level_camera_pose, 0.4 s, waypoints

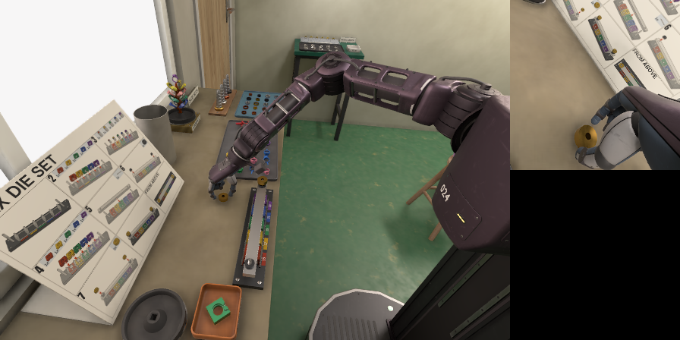R -77 546 559, 0 100 0, -96 0 -26, 22, tips 12 15 104, 13 63 106, 5 36 62, -8 34 55, -18 33 50. Camera 568, 2 63 78, 100 -3 0
R481637390500600500404500474022t500500500i500500500m500500500r500500500l500500500

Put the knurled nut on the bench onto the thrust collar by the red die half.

R481639390500600500404500474000t501510499i501489499m500500499r500500499l500500499
